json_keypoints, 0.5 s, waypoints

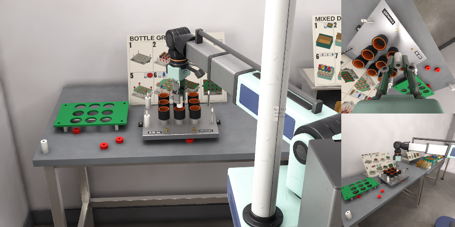R 680 318 159, 0 0 -100, -77 63 0, 20. Camera -847 385 923, 88 -2 -48, -4 -100 -3
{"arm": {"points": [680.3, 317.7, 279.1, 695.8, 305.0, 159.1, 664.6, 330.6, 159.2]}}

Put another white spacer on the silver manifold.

{"arm": {"points": [687.2, 202.4, 271.4, 697.5, 191.2, 151.5, 676.8, 212.3, 151.4]}}
